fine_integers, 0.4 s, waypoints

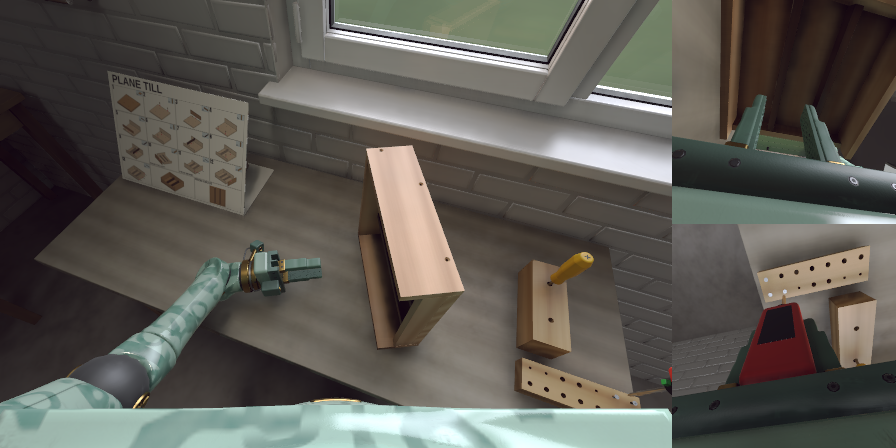R 179 -531 214, -1 0 -100, 33 94 0, 42. L 412 43 102, 12 -99 1, -1 1 100, 38. Base. Head 0 55. Camera 108 -1 704, 57 0 -82, 0 -100 0
17854,-53107,21381,-5267,-30861,27,4183,41179,4317,10217,15607,866,954,3837,0,0,0,0,9600

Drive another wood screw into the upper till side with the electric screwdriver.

17676,-52867,19759,-5274,-30857,25,3193,41194,4368,10207,15726,828,832,3837,-4,8,-2,-17,9604
